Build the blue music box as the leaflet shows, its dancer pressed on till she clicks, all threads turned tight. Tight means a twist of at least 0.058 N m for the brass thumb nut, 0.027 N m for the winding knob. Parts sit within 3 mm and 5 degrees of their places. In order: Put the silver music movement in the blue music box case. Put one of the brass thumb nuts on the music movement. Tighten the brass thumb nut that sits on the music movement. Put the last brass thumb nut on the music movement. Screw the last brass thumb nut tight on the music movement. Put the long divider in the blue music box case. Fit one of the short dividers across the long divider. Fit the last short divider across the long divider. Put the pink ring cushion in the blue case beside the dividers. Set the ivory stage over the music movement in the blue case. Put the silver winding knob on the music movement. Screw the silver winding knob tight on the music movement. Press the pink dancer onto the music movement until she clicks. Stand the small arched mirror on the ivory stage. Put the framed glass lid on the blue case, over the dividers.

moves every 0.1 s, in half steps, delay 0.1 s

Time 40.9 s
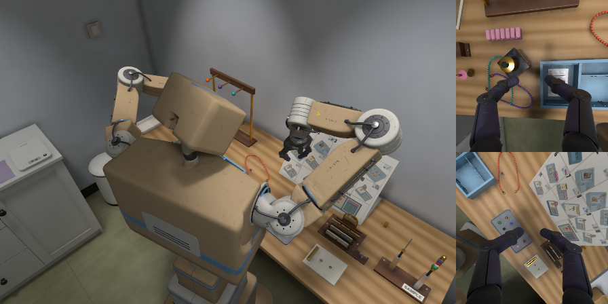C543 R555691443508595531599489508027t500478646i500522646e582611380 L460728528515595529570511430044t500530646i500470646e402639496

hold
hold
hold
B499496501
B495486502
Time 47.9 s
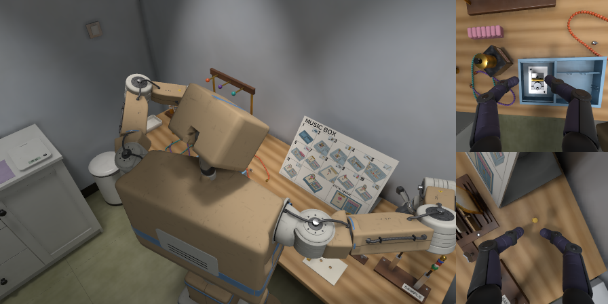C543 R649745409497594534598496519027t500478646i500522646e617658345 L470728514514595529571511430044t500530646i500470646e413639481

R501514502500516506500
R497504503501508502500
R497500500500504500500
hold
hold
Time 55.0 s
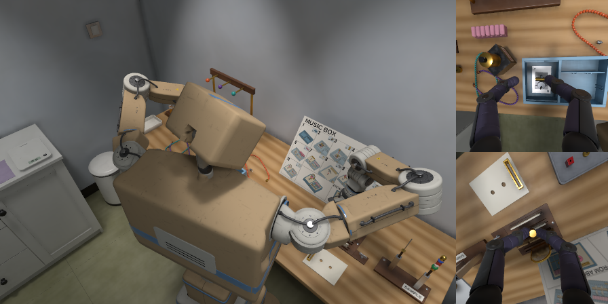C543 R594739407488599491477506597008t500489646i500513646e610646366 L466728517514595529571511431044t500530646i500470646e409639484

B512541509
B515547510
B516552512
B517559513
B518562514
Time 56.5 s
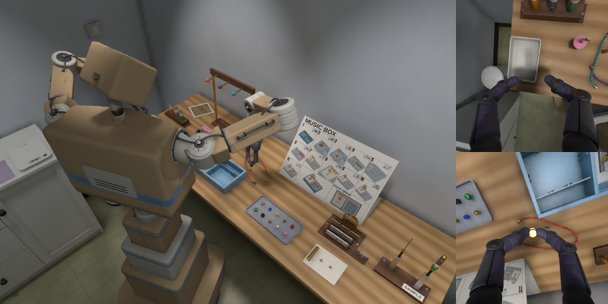C543 R514739489490599490463506593008t500489646i500513646e537646450 L372728579510595531581511442044t500530646i500470646e321639537

B514546510
B512540509
B509531507
B507525505
B505517504
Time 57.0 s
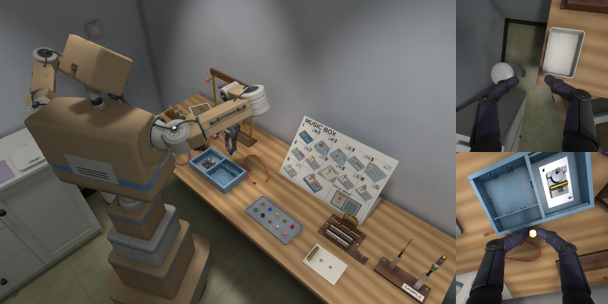C543 R492739507490599489460506591008t500489646i500513646e517646469 L347729592509595531583510445044t500530646i500470646e298639548

B503509502
hold
hold
hold
hold
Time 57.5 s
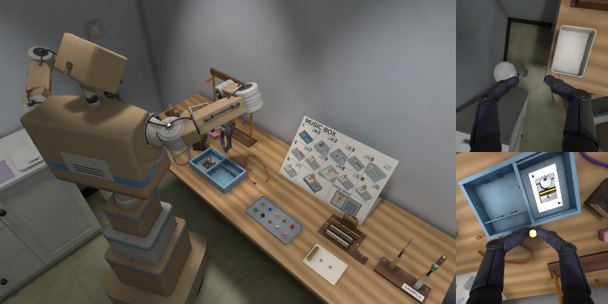C543 R488739510490599489459506591008t500489646i500513646e513646473 L343728594508595531583511446044t500530646i500470646e293639550

hold
R486498493500494500500
R474500485498484501500
R461504479495470504500
R448508473492458507500
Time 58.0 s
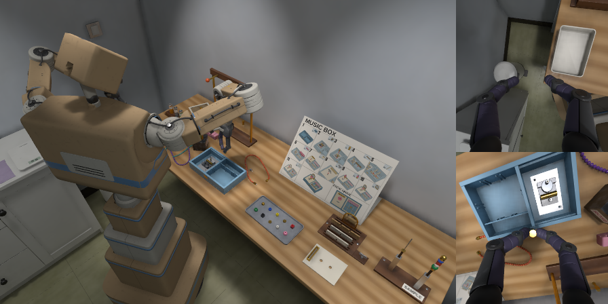C543 R486739509490599488454506589008t500489646i500513646e512646473 L343728594508595531583511446044t500530646i500470646e293639550

R441510471491446508500
R442512473491440511500
R444518472489438515500
R448522473490444516500e468510546
R456528477493454514500
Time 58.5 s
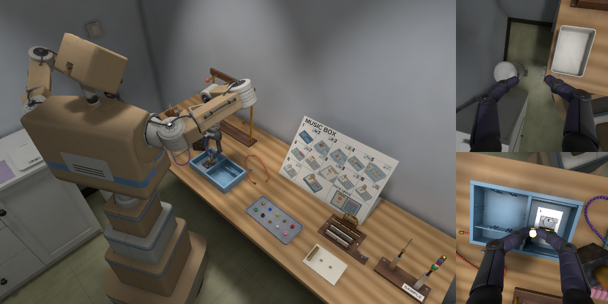C543 R471743502491596475417506556008t500489646i500513646e507648483 L343728594508595531583511446044t500530646i500470646e293639550

R465530480494462511500
R478526487497474508500
R489518494497486505500
R497510497500494503500
R499504498
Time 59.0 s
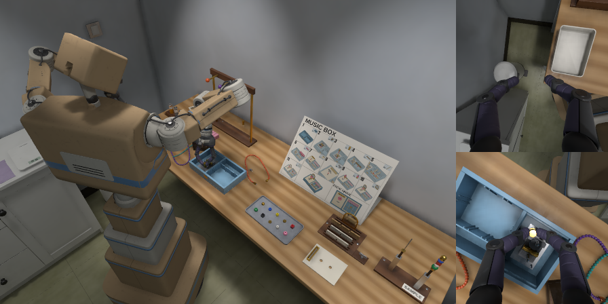C543 R463751498491594467404500528008t500489646i500513646e501652491 L343728594508595531583511446044t500530646i500470646e293639550

hold
R499498498500500500500
hold
R500498497
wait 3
Rt500512495i500480491
hold
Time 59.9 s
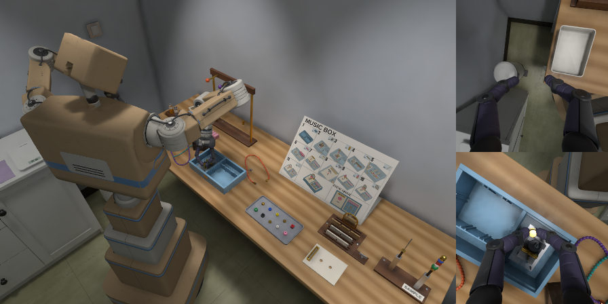C543 R463752498491594467404500527008t500489646i500513646e501653491 L343728594508595531583511446044t500530646i500470646e293639550

R502498499
hold
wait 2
R499500496
R500502494502500499500
R500504494
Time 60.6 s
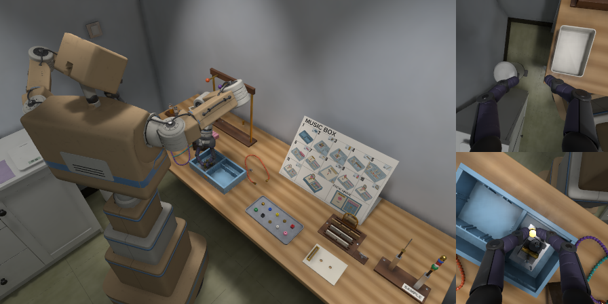C543 R464752498491594467404500527008t500489646i500513646e501653491 L343728594508595531583511446044t500530646i500470646e293639550

R500504494502500499500
R500504497
R500504497
R499504498
R499502498
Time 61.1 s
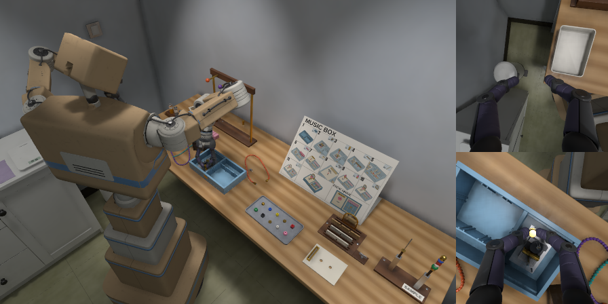C543 R464754497492594468404501527008t500489646i500513646e501654491 L343728594508595531583511446044t500530646i500470646e293639550

R500504497
R500504497
R500504497
R500504497
hold
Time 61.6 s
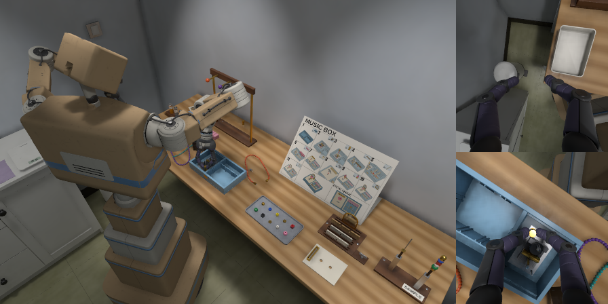C543 R464755497492594468404500527008t500489646i500513646e501655491 L343728594508595531583511446044t500530646i500470646e293639550

hold
hold
hold
hold
Rt500506497i500490496
Rt500499500i500499500
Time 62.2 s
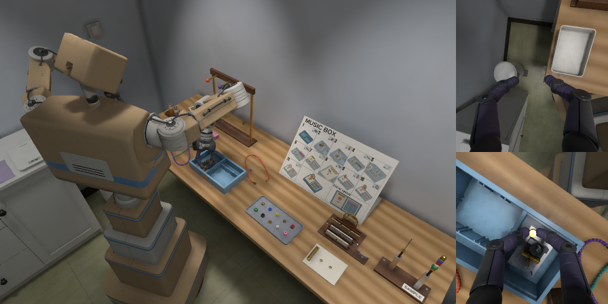C543 R464756497492594468404500527008t500489646i500513646e501655491 L342728594508595531583511446044t500530646i500470646e293639550

Rt500498500i500502500
Rt500497500i500503500
hold
hold
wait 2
R499490498
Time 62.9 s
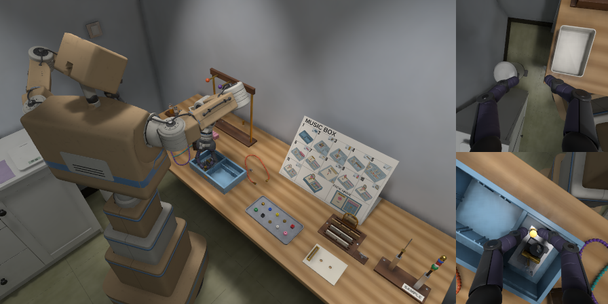C543 R464756497492594468404501527015t500485646i500517646e501655491 L343728594508595531583511446044t500530646i500470646e293639550

R499476498i500499500
R499472498505482506500t500499500
R499484498512450514500t500498500
R500494497515422521500
R499498496518404524500
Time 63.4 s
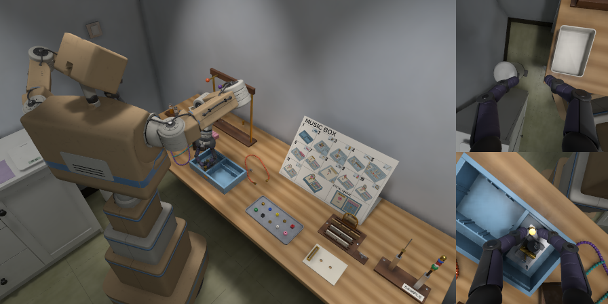C543 R464752497492595471401495510015t500484646i500516646e502652490 L343728594508595531583511446044t500530646i500470646e293639550

R499498496520398523500e508500491
R497498497520396520500i500501500
R497496497518394518500
R497496497519392516500e512504490
R499498496517392514500
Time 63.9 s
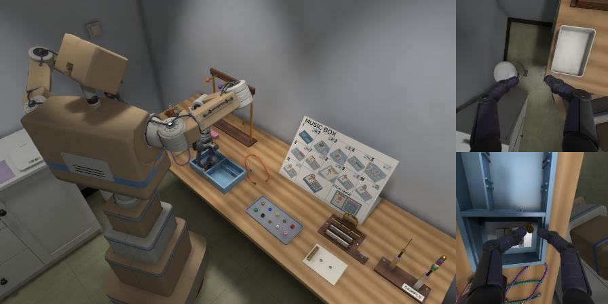C543 R464752497495598482437483424017t500483646i500516646e504651488 L343728594508595531583511446044t500530646i500470646e293639550

R499498496516392510500
R499498496516390507500
R497498497515394505500
R497498497513404502500
R499498496511424501500
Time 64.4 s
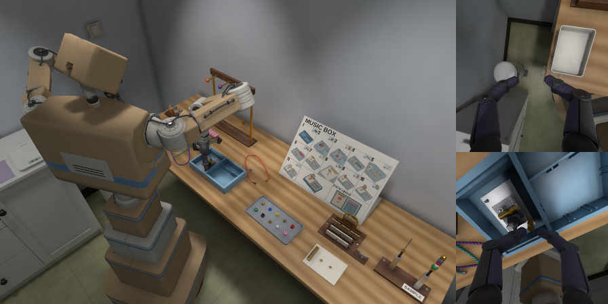C543 R463752497498600494531495405017t500483646i500517646e506652486 L343728594508595531583511446044t500530646i500470646e293639550

R499498496508444501500
R500498497504464499500
R500498497502480499500
R499498498500490500500
R499496498500496500500
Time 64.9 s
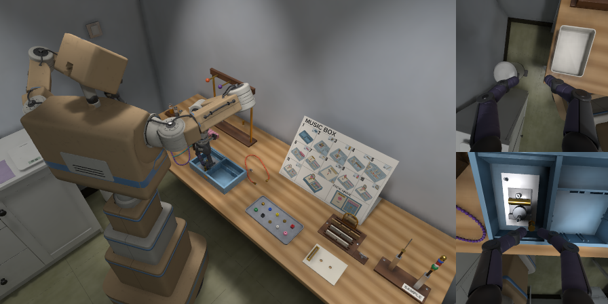C543 R463752497500600500571500430017t500483646i500517646e506653485 L343728594508595531583511446044t500530646i500470646e293639550

hold
hold
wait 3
Rt500505500i500496500
hold
Rt500505500i500496500
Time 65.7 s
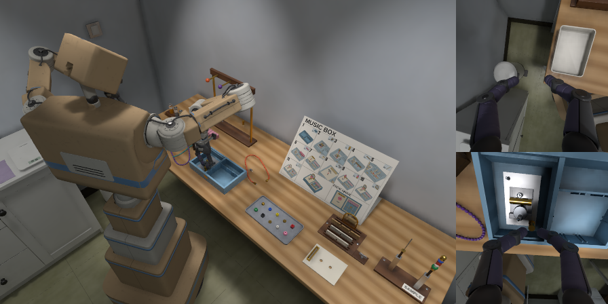C543 R463752497500600500573500431013t500485646i500515646e506653485 L343728594508595531583511446044t500530646i500470646e293639550

Rt500501500
Rt500506498i500492497
Rt500501500i500497500
Rt500507497i500491496
Rt500499500i500502501
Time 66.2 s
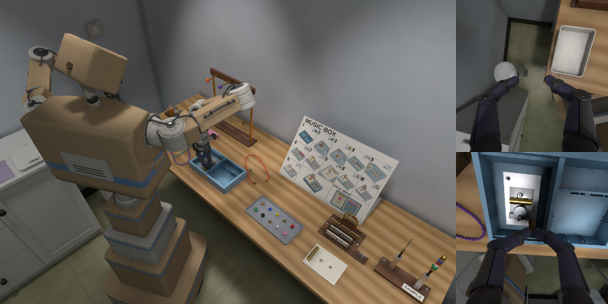C543 R463752497500600500573500431001t500491645i500509645e506653485 L343728594508595531583511446044t500530646i500470646e293639550

R499504498t500498501i500502502
R500512500503500500500i500503502
R503514500e498508504
R502510499500504500500
R500510500500532500500
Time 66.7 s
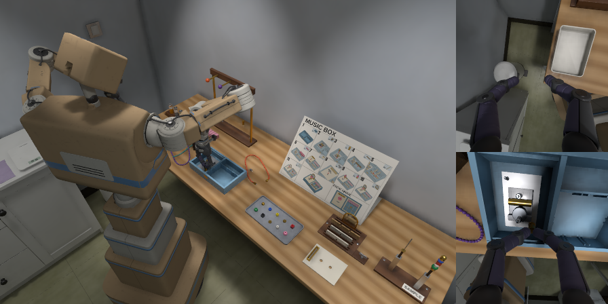C543 R464754497500600500572500431002t500490646i500509645e506654485 L342728594508595531583511446044t500530646i500470646e293639550

R500508500500578500500
R500508500500610500500t500503499i500498500
R500508500500618500500t500507497i500491497e498510504
R500508500502618499500t500512494i500484493e498506504 Le503504500
R500506500502622499500t500516492i500478489e498508501 Le503502500
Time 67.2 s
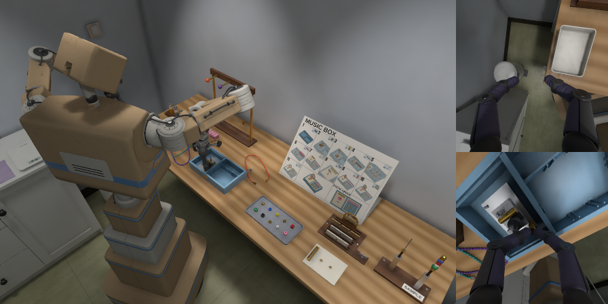C543 R464754497500600500501500400001t500492645i500509645e506655485 L342729594508595531583511446044t500530646i500470646e293639550

R500506500500620500500t500515493i500476488
R500506500500622500500t500515492i500475487
R500506500502620499500e498508504
R500506500502622499500i500476488
R500506500500622500500e501506502
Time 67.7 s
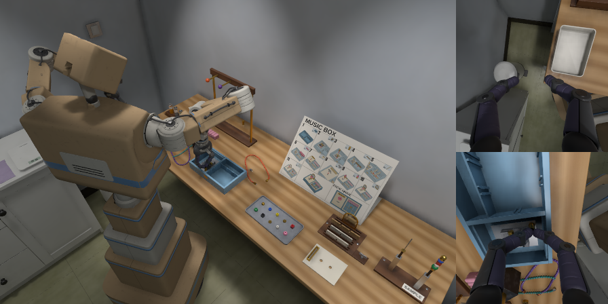C543 R463754497501600500411500454000t500494644i500509644e506656485 L342728594508595531583511446044t500530646i500470646e293639550

R500506500501620502500t500514493i500477489
R500506500502620499500
R500506500500620500500t500513493i500478489e498508501
R502506499500620500500t500513494i500479490
R502506499500618500500t500512494i500481491
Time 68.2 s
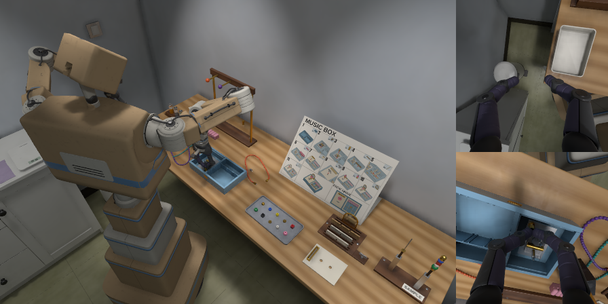C543 R463754497500600499419501559000t500493644i500508644e506656485 L342729594508595531583511446044t500530646i500470646e293639550

R502506499500618500500t500511495i500482492e502508499
R502506499500622500500i500483492
R502502499500594500500t500510495i500484493
R500492497500548500500t500509496i500486494
R500486497500488500500t500508496i500487494
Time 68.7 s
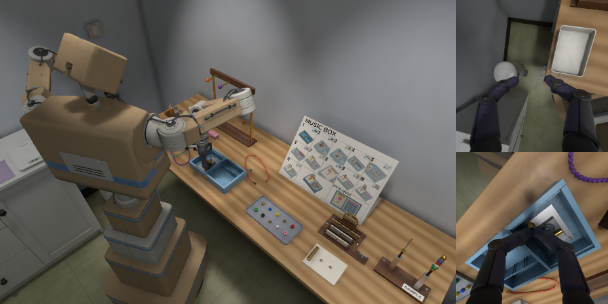C543 R463754498500600499500501600000t500493645i500507645e507657484 L342729594508595531583511446044t500530646i500470646e293639550

R500486497502430499500t500507497i500489495e498486501 Le503498500
R497490497503394500500t500505498i500492497e497488503 Le503498500
R497494497500384500500t500503499i500495498e497492505
R500494497500384500500t500501499i500497499 Le503506503
R500498497500382500500t500496501i500504502
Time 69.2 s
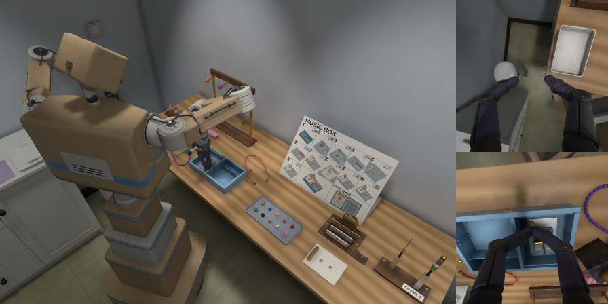C543 R463752497500600500431500573000t500493645i500506645e507655485 L343728594508595531583511446044t500530646i500470646e293638550

R500500497500380500500
R499496498500382500500e495496507
R499498498500380500500
R499498498500380500500
R500498497500380500500e495498504
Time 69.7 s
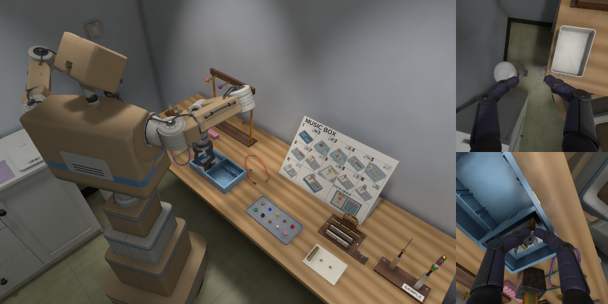C543 R463752497500600500404500472003t500489646i500510647e507655485 L343728594508595531583511446044t500530646i500470646e293639550

R500498497502382499500
R499496498502382499500
R499496498500380500500e498498501
R500498497500382500500
R500498497500380500500
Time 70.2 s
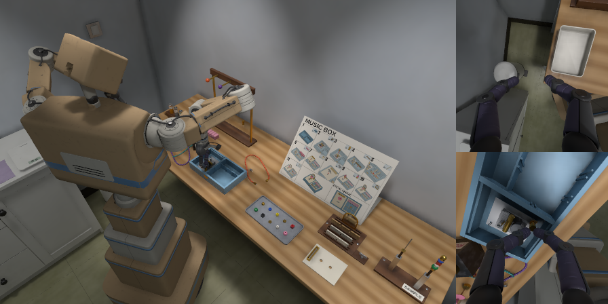C543 R463752497500600500482500402003t500489646i500510647e506654485 L343728594508595531583511446044t500530646i500470646e293639550

R500498497500382500500e500494500
R499498498500380500500
R500498500500384500500
R499498498500380500500
R499498498500382500500e500498500
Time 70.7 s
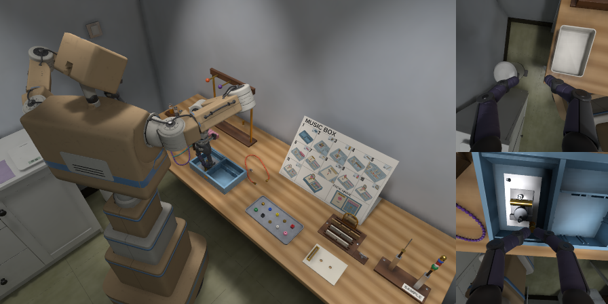C543 R464752498500600500580500440003t500489646i500510647e507654485 L343728594508595531583511446044t500530646i500470646e293639550

R500498497500382500500
R499496498500382500500e498496501
R499496498501384502500
R499498498500380500500e500496503
R499498498500382500500
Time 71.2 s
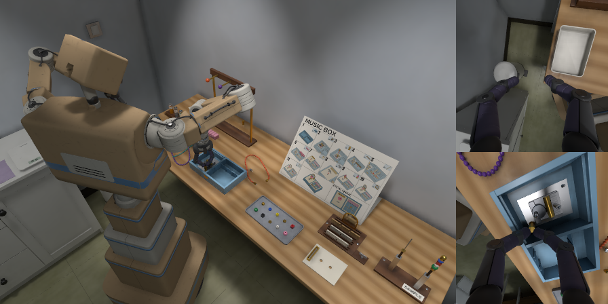C543 R464752497499600500590501543003t500489646i500510647e507653485 L342728594508595531583511446044t500530646i500470646e293640550

R499500498500408500500
R500500497500454500500
hold
hold
R500498497500500500500
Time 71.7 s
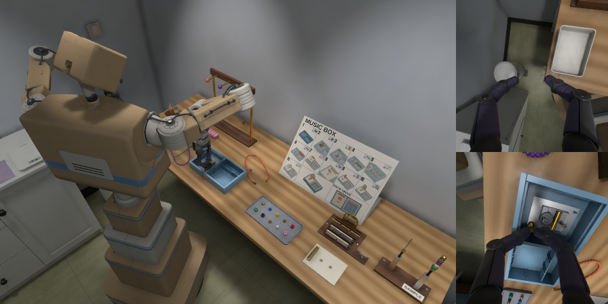C543 R464752498500600500556500583003t500489646i500510647e507653485 L343728594508595531583511446044t500530646i500470646e293639551

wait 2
R497506497
R496512495
R497512497502504499500
R499510496502514499500
R499508496500550500500
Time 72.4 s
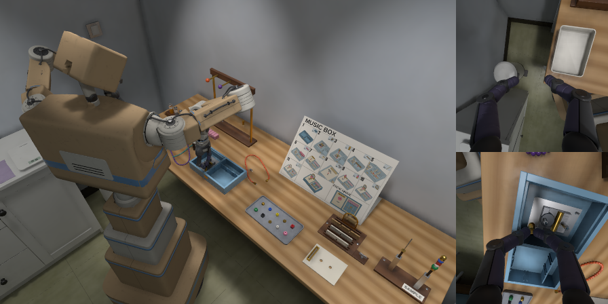C543 R463754497500600500557500582003t500489646i500509646e506655486 L343728594508595531583511446044t500530646i500470646e293639551

R499508496498588501500
R499508496500608500500t500500501
R499506496500612500500i500501502e500506503
R499506496501610502500
R499508496501610502500
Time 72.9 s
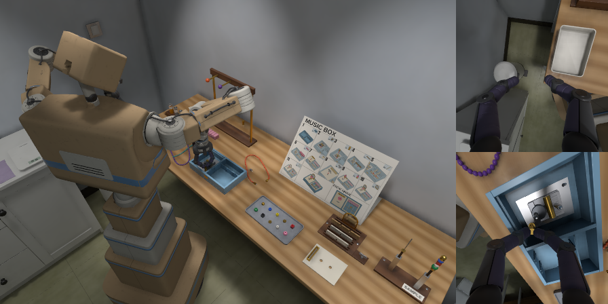C543 R464754497501600500598499521003t500490646i500510646e506656485 L342728594508595531583511446044t500530646i500470646e293638551

R499508496498612501500i500501503
R497508497498614501500e498506504
R496508495500612500500
R496508495500612500500i500502502
R496508495501612502500i500502502
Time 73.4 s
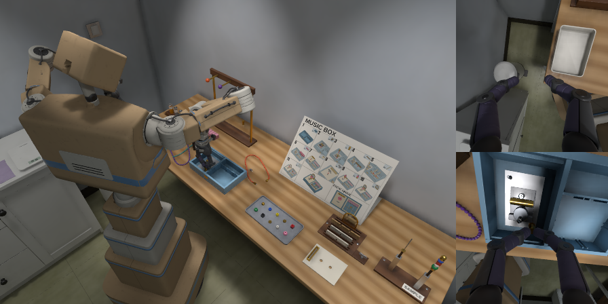C543 R464754497501600500570499429003t500490646i500509646e507656485 L342728594508595531583511446044t500530646i500470646e293638551

R496508498501612502500
R496508498501614502500e498510501
R496508498500612500500e498508504
R496508498498612501500e498510501
R496508498501612502500i500503502e498506501
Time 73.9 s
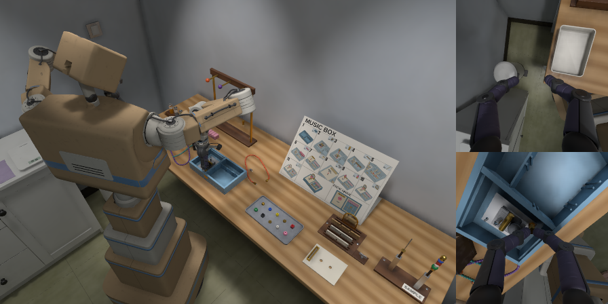C543 R464754497501600500475500403003t500490646i500509646e507657485 L342728594508595531583511446044t500530646i500470646e293639551

R497508500501614502500i500504503
R497508500500612500500
R497508500500610500500
R497508500500612500500
R499508498501614502500i500505503e499508498
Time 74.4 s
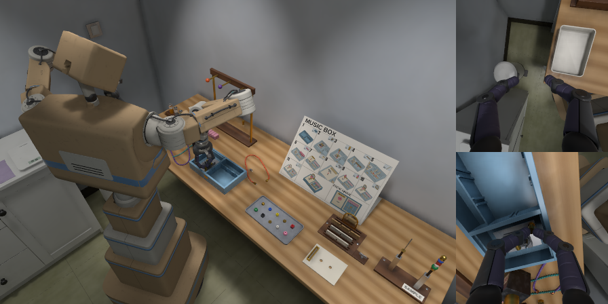C543 R463754497500600499405500470003t500489646i500509646e507658484 L342728594508595531583511446044t500530646i500470646e293638551

R500508500501610502500
R500508500500614500500i500506503
R499508498500602500500
R500508497500562500500i500506503
Rt500501500i500507503
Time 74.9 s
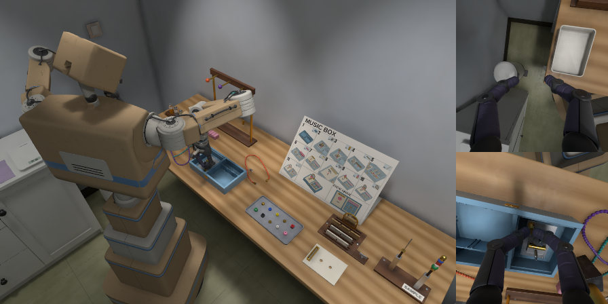C543 R463754497500600500423500564003t500489646i500509646e508659484 L342728594508595531583511446044t500530646i500470646e293639551

hold
R500498497
Ri500507503
Ri500502501
Ri500497498
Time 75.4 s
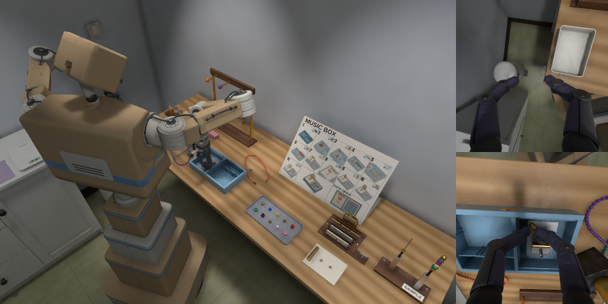C543 R463754497500600500429500571008t500490646i500515649e508659483 L343728594508595531583511446044t500530646i500470646e293639551

Ri500495498
R499500498500504500500i500496498
R499502498500542500500i500497499
R499506498502588499500
R499506498502610499500i500497499
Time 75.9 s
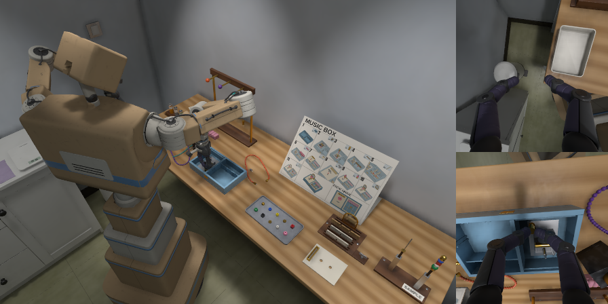C543 R463754497500600500446500584005t500490646i500512647e508660483 L343728594508595531583511446044t500530646i500470646e293639551

R499504498500608500500t500499500e498506501
R499496498500572500500i500497499
R504488499500522500500i500498499
R503486497500464500500
R502490496500412500500i500501500
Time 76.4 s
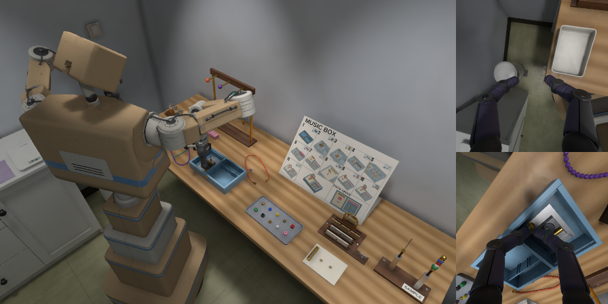C543 R463753497500600500500500600003t500489646i500509646e508660483 L343729594508595531583511446044t500530646i500470646e293639551

R497494497500386500500e501492502
R499496498500384500500
R499498498500382500500
R499498498500380500500
R500498497500380500500e498494501
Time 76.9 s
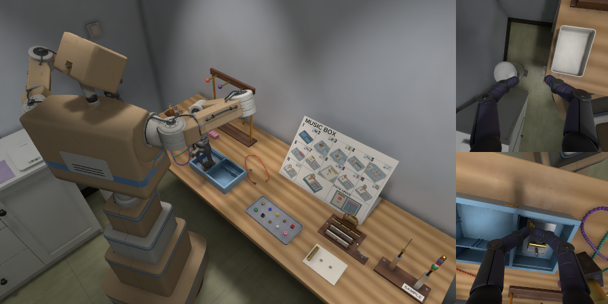C543 R463752497500600500414500551004t500489646i500510646e508659483 L343728594508595531583511446044t500530646i500470646e293639550

R500498497500380500500
R499498498502380499500
R499498498500382500500
R499496498500382500500e501494502
R500498497500380500500
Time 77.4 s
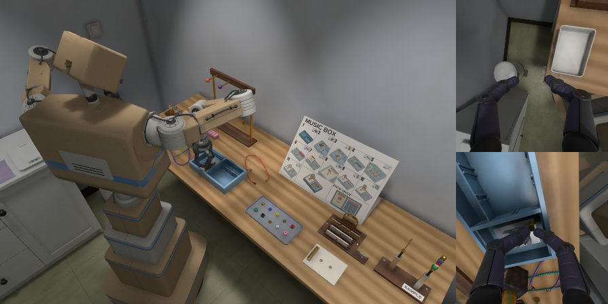C543 R463752497500600500416500446004t500489646i500510646e508658483 L343728594508595531583511446044t500530646i500470646e293639551

R500498497500382500500
R500496497500382500500
R499498498500384500500e497496503
R499498498500382500500
R500498500501382502500
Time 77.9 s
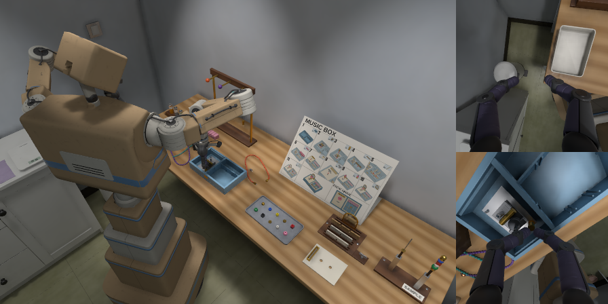C543 R463752497500600499510499400004t500489646i500510646e508657484 L343728594508595531583511446044t500530646i500470646e293639550

R502498499501382502500e500496500 Le504502502
R500498497500382500500
R499498498502378499500
R499498498500380500500
R499498498500382500500e500496503
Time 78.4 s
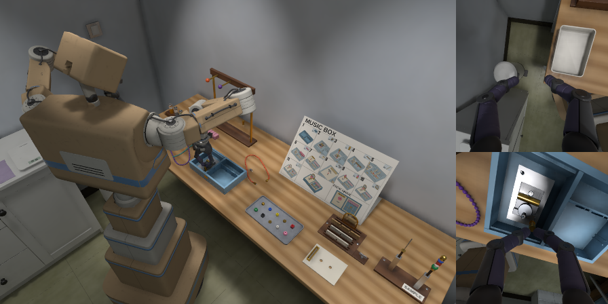C543 R463752497500600500593500464004t500489646i500510646e507657484 L343728594508595531583511446044t500530646i500470646e293639550

R499498498500384500500
R499496498500382500500
R499496498500380500500e500496503
R500498497500388500500
R499498498500426500500
